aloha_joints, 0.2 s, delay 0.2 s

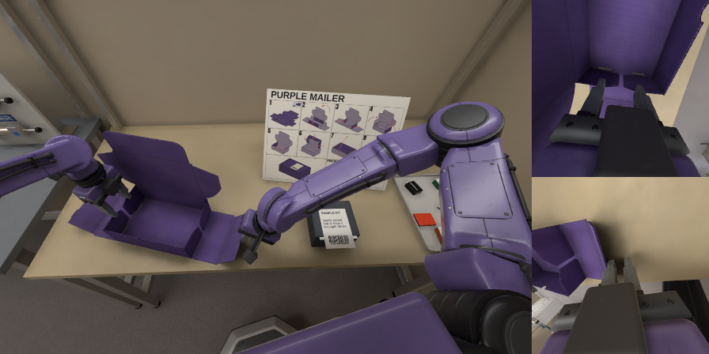R joints 103 39 56 129 -101 -52 141, 379 -44 40, 19 34 -92, -44 -81 -39, 16. L joints 111 44 49 85 -49 -78 -67, 566 291 82, 1 -1 -100, -86 51 -1, 53. Torso joints 734. Base. Head -16 52. Camera 120 -22 643, 59 -17 -79, -27 -96 0
[1.941, 0.771, 0.859, 1.481, -0.850, -1.368, -1.168, 0.56, 1.794, 0.684, 0.970, 2.256, -1.759, -0.900, 2.455, 0.17, 0.734, 0.000, 0.000, 0.000, -0.278, 0.908]

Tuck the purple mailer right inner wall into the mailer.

[1.926, 0.768, 0.858, 1.472, -0.855, -1.356, -1.177, 0.57, 1.703, 0.773, 1.028, 2.285, -2.057, -0.751, 2.517, 0.28, 0.733, 0.000, 0.000, 0.000, -0.275, 0.906]
